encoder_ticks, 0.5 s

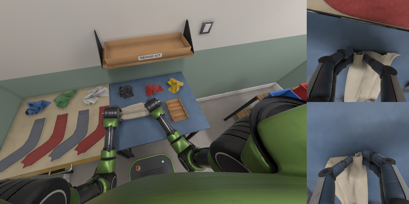R joints -21 -2 106 -15 -67 -157, 495 -92 801, 0 0 -100, -100 2 0, 19, tips 0 -20 146, 12 17 147, -12 17 147. L joints -11 -4 108 -11 -66 -163, 496 159 801, -1 0 -100, 100 8 -1, 20, tips 0 19 146, 12 -19 147, -12 -16 147. Torso joints 613. Base. Camera 99 -16 1604, 51 -12 -85, -23 -97 0
1811,2025,3252,1875,1291,264,19,0,-20,146,12,17,147,-12,17,147,1922,2001,3280,1926,1299,189,20,0,19,146,12,-19,147,-12,-16,147,613,0,0,2048

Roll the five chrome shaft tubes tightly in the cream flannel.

1811,2026,3252,1875,1291,264,0,0,-10,146,12,6,147,-12,5,147,1922,2001,3280,1926,1299,189,2,0,10,146,12,-10,147,-12,-6,147,613,0,0,2048
